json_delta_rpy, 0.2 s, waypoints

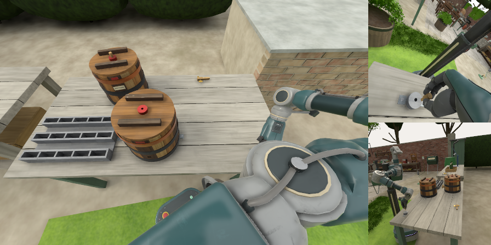R 119 -476 71, 0 0 -100, -63 77 0, 5, tips 16 37 124, 24 58 125, 5 57 125, -10 40 59, -21 40 54. Base. Head -31 58. Camera 109 -42 631, 46 -27 -85, -52 -85 0

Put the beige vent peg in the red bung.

{"arm": {"position": {"x": 92.7, "y": 102.3, "z": 102.4}, "rotation": {"roll": 0.1, "pitch": -0.3, "yaw": -12.3}, "grip": 0.00, "thumb": {"thumb_x": 1.9, "thumb_y": 18.4, "thumb_z": -6.9}, "index": {"index_x": -2.3, "index_y": -10.1, "index_z": -3.7}, "middle": {"middle_x": 0.7, "middle_y": -9.6, "middle_z": -4.9}, "ring": {"ring_x": -1.0, "ring_y": 1.7, "ring_z": -3.5}, "little": {"little_x": 0.1, "little_y": 0.8, "little_z": -1.3}}, "head": {"pan": 0.2, "tilt": 0.0}}
